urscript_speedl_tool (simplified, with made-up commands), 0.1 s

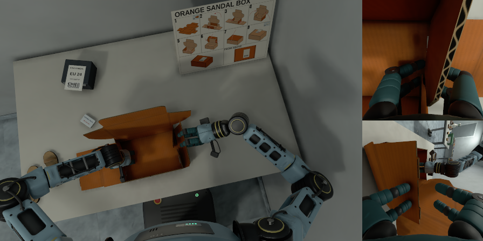R 0 932 132, -87 44 -21, -43 -90 -10, 40, tips 19 -28 113, 19 28 113, -19 28 113, -19 -29 113. L -241 1107 74, 0 100 0, -97 0 -24, 0, tips 18 14 119, 19 -2 125, -19 -7 122, -19 7 121. Base. Camera 1118, 0 98 22, 100 0 0

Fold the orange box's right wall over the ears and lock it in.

right: speedl(in_tool([-0.002, 0.022, 0.110, -0.63, 0.01, 0.01]), a=5)
right: rq_move(163)
right: set_thumb([0.000, 0.000, 0.000])
right: set_index([0.000, 0.000, 0.000])
right: set_middle([0.000, 0.000, 0.000])
right: set_ring([0.000, 0.000, 0.000])
left: speedl(in_tool([0.000, 0.000, 0.000, 0.00, 0.00, 0.00]), a=5)
left: rq_move(255)
left: set_thumb([0.000, 0.000, 0.000])
left: set_index([0.000, 0.000, 0.000])
left: set_middle([0.000, 0.000, 0.000])
left: set_ring([0.000, 0.000, 0.000])
set_base([0.000, 0.000, 0.00])
